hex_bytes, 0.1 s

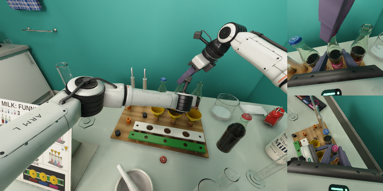R 191 303 513, -34 86 37, 74 1 67, 28. L 191 408 522, 22 53 82, 96 1 -26, 58. Base. Head 12 38. Camera 524, 0 61 79, 100 0 0

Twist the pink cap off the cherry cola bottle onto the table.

80F7FD7EA800800800DBB8008008008008008009D8800800800800800
